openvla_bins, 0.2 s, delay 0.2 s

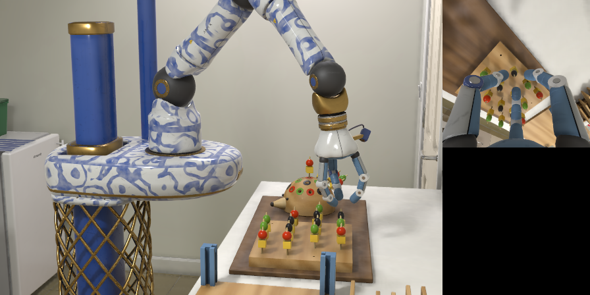R 255 104 1409, 15 97 17, 10 16 -98, 32, tips 0 -23 147, 21 12 146, -21 12 147. Base. Camera 503, -1 -98 -20

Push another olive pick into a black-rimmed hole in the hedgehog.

128 129 128 128 128 128 57 128 128 128 128 128 128 128 128 128 128 128 128
